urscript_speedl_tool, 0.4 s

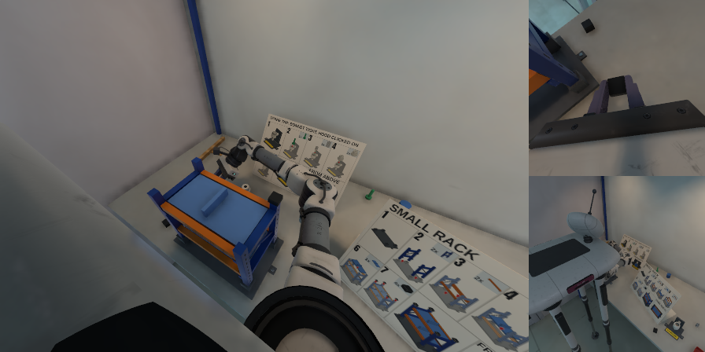R -221 576 516, -67 66 -35, -47 -2 88, 28. Base. Head 32 46. Camera 641, 0 72 70, 100 0 0

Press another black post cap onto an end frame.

speedl(in_tool([0.216, -0.024, -0.159, -0.70, -0.19, 0.26]), a=5)
rq_move(252)
set_base([0.000, 0.000, 0.000])
set_head([0.00, 0.00])
